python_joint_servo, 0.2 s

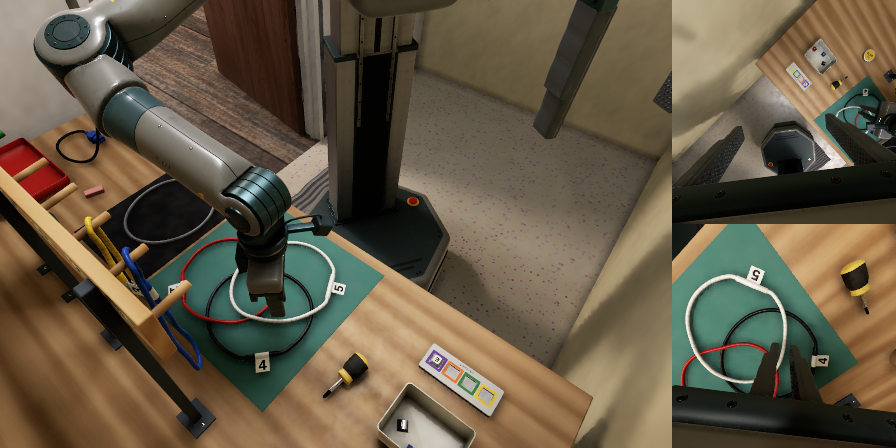R joints 64 59 -83 98 73 -77 -35, 568 -403 67, 0 -1 -100, 97 -23 0, 18. L joints 113 -1 -98 52 -67 97 -127, 695 -54 480, 0 0 -100, 0 -100 0, 128. Torso joints 792. Camera 960 -403 724, -62 17 -76, 28 96 -1
right.servo_j([1.112, 1.022, -1.456, 1.715, 1.282, -1.336, -0.619])
right.gripper.move(0.018)
left.servo_j([1.969, -0.025, -1.716, 0.906, -1.165, 1.696, -2.213])
left.gripper.move(0.128)
torso.move(0.792)

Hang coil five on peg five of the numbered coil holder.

right.servo_j([1.084, 1.009, -1.464, 1.691, 1.267, -1.302, -0.661])
left.servo_j([1.969, -0.025, -1.716, 0.907, -1.165, 1.696, -2.212])
